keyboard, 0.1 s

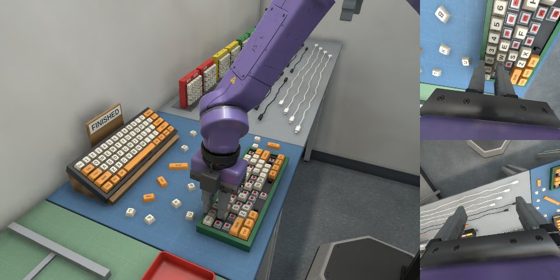R 380 174 871, 0 100 0, -54 0 -84, 94. L 11 457 433, -5 100 -1, 90 4 -44, 22. Camera 1320, 0 56 83, 100 0 0

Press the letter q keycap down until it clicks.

L> r13 w2 e1
